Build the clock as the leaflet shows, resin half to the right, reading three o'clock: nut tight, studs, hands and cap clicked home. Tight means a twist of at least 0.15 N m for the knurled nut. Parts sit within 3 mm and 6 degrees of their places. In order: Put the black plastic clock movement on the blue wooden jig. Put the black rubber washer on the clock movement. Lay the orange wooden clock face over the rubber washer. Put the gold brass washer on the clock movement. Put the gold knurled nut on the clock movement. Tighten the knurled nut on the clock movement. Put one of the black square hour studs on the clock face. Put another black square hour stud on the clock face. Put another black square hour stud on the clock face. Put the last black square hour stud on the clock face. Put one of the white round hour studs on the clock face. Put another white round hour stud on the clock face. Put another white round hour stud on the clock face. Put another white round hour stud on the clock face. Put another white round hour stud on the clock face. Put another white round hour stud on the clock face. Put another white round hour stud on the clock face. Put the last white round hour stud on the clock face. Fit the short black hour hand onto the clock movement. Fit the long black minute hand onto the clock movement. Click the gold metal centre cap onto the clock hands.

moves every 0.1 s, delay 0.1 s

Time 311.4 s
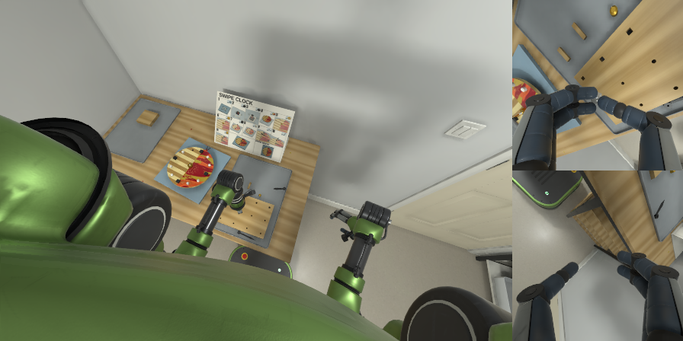C563 R588713296475590535448457574056t500463645i512536647m488536647e548654216 L473718326489594532532534412000t500509628i512491631m488492631e443652244

L438500571
L437500571503499502500
L437499571
L437499571503500502500
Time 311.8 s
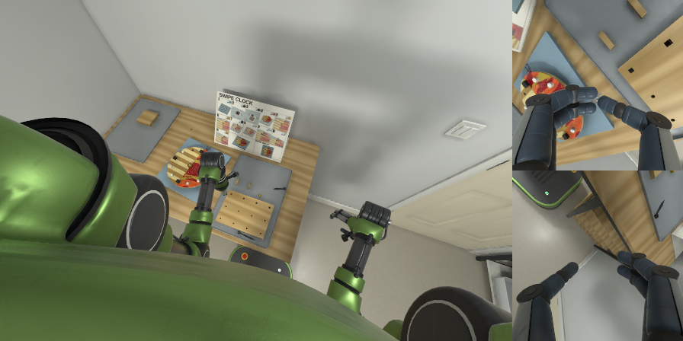C563 R588713296475591535448457574056t500463645i512536647m488536647e548654216 L455718348488593534532536412000t500509628i512491631m488492631e451655258

L438499571
L438499571503500502500
L438498571
L439498571
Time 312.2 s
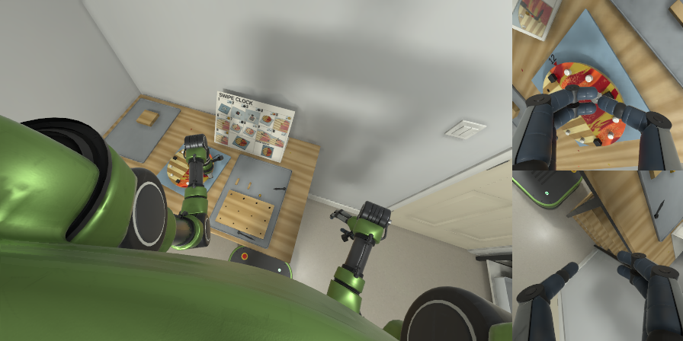C563 R588713296475591535448458574056t500463645i512536647m488536647e548654215 L436718370487592536532539413000t500509628i512491631m488492631e449654279

L440499570502500502500
L446508563502500502500
L454518553503500501500
L468524536502500501500t500499500
